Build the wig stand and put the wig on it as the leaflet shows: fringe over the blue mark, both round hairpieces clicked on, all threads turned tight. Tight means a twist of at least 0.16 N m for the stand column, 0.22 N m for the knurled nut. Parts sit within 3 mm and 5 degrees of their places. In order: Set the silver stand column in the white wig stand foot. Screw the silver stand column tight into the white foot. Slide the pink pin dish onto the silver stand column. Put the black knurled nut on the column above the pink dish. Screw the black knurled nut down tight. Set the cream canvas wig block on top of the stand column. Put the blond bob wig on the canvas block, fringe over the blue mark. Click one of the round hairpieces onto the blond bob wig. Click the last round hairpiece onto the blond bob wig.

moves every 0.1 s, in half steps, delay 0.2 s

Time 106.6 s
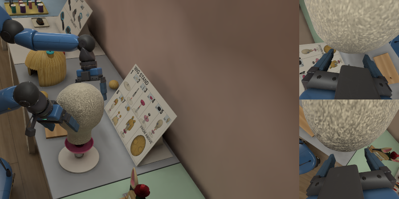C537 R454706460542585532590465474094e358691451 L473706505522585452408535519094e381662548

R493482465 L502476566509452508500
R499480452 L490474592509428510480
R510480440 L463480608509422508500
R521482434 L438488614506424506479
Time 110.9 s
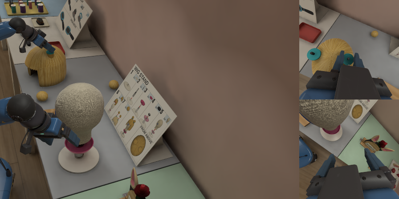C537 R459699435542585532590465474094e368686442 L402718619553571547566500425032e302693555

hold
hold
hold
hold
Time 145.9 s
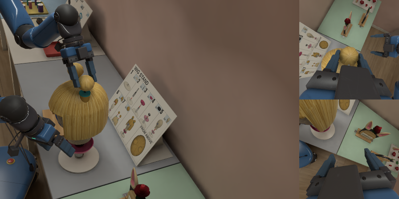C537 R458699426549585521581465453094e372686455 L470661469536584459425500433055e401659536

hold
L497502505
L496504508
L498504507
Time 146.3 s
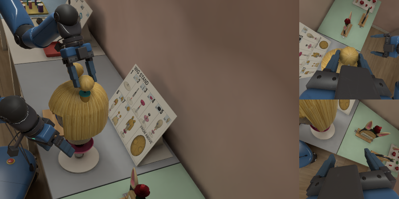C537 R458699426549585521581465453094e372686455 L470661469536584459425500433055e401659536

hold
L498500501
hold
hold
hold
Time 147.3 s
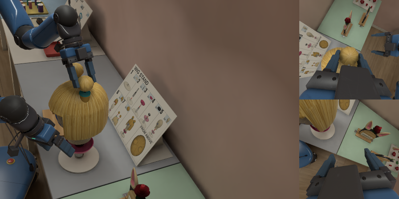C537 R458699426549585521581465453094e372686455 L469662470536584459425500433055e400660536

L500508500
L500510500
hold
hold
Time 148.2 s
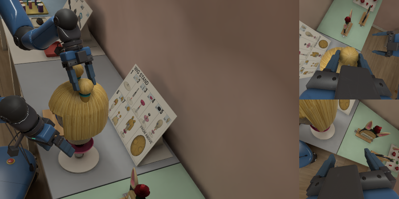C537 R458699426549585521581465453094e372686455 L469665470536584459425500433055e400662537

L498518501
L501520502
L501520502
hold
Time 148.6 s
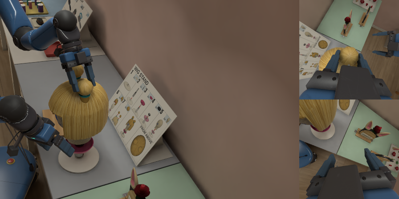C537 R457699426549585521581465453094e372686455 L469666469537583459425500433055e399663538

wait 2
L501524502
L501528502
L499528504
hold
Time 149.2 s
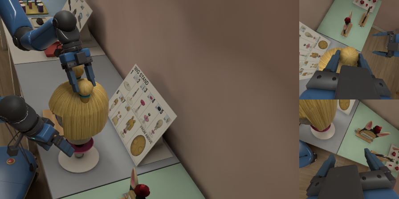C537 R457699426549585521581465453094e372686455 L469666469538583458425501433055e399663538

hold
hold
L499518503
L499510503502500506520
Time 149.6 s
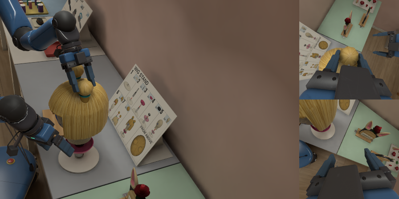C537 R457699426549585521581465453094e372686455 L469666469538582458425501434055e398663538

L500508500502500506500
hold
hold
L499506503
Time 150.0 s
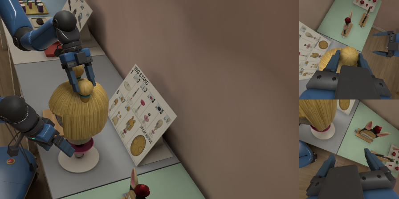C537 R458699426549585521581465453094e372686455 L470666470538583459425501434055e399663538

hold
hold
hold
hold
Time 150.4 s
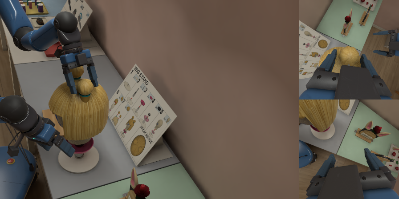C537 R458699426549585521581465453094e372686455 L469667470536584459425500434075e399663538

hold
hold
L490482509
L483462518
L475444527492494494500
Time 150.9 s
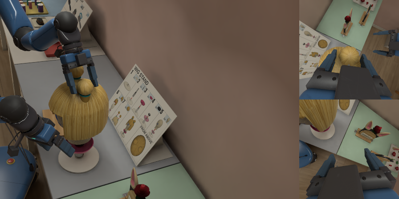C537 R458699426549585521581465453094e372686455 L469667470536584459425500434075e399663538

L471434539484490488500
L466440557476484483500
L464456577473478481500
L464480598476478485500
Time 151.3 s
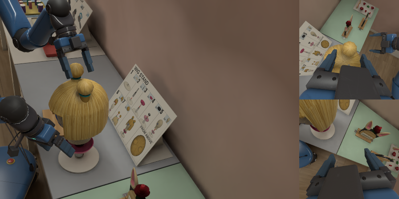C537 R458699426549585521581465453094e372686455 L464654477543578454429499430075e397666540

L469500611480482492500
L479520616488482495500
L490536619497482499500
L503552615505484503500
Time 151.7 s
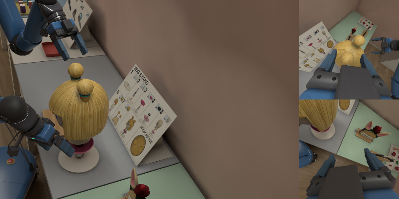C537 R458699426549585521581465453094e372686455 L457651499558564450440492420075e388679553

L514562609511484507500
L520566601516484510500
L521564590516486512500
L518550568514490510500
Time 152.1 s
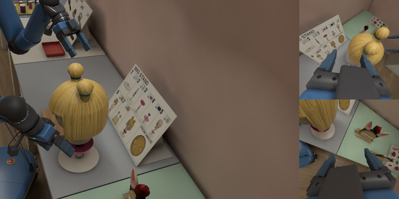C537 R458699426549585521581465453094e372686455 L458663524562568460450494413075e380687567

L512532544511494507500
L505516522506496504500
L500506506
hold
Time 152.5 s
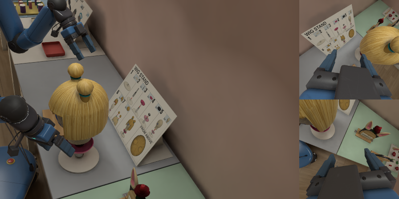C537 R458699426549585521581465453094e372686455 L462672537559575471456499410075e378688572

hold
hold
hold
hold
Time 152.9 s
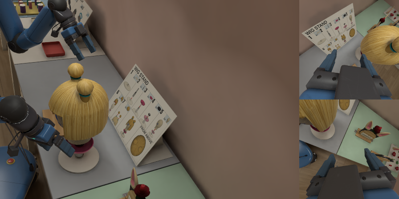C537 R458699426549585521581465453094e372686455 L461673537559575471457499410075e378688573

hold
hold
hold
hold
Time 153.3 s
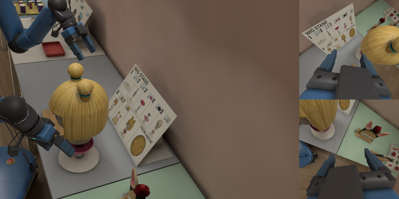C537 R458699426549585521581465453094e372686455 L461673537559575471457499410075e378688573

hold
hold
hold
hold
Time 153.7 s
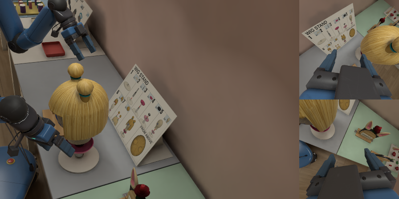C537 R458699426549585521581465453094e372686455 L461673537559575471457499410075e378688573

done
